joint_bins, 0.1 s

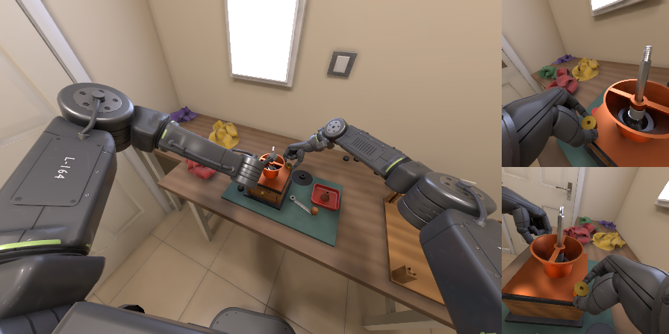R joints 79 22 -83 52 120 -63 -27, 614 -48 127, -36 25 -90, 57 82 0, 11, tips 12 22 104, 13 55 105, 5 37 60, -9 34 53, -18 33 49. L joints 106 26 -123 115 48 -77 158, 539 84 130, 33 -29 -90, -67 -74 0, 11, tips 13 -22 105, 13 -56 105, 5 -36 62, -8 -34 55, -18 -33 50. Torso joints 701. Base. Camera 137 15 574, 70 13 -71, 18 -98 0

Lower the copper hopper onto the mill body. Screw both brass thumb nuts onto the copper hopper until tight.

134 140 114 155 108 156 178 0 128 128 128 128 128 128 128 128 128 128 128 128 128 128 128 127 142 128 130 117 151 100 0 128 128 128 128 129 128 128 128 128 128 128 128 128 128 128 128 128 128 128
